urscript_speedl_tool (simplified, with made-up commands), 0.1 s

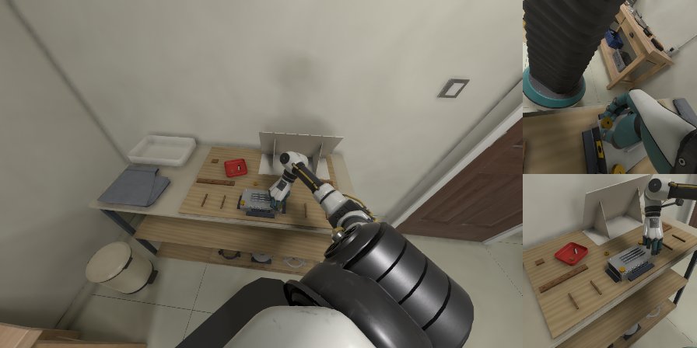R 85 680 462, 0 100 0, -73 0 -69, 19, tips 15 29 124, 24 64 125, 6 64 126, -10 41 66, -22 39 59. Base. Head -39 45. Camera 760, 0 71 70, 100 0 0

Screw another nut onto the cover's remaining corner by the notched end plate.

speedl(in_tool([0.005, -0.004, -0.003, 0.00, 0.04, 1.80]), a=5)
rq_move(250)
set_thumb([0.018, 0.121, -0.050])
set_index([-0.007, -0.068, -0.024])
set_middle([-0.005, -0.063, -0.031])
set_ring([0.000, 0.000, -0.021])
set_little([0.007, 0.000, -0.014])
set_base([0.000, 0.000, 0.00])
set_head([0.00, 0.00])
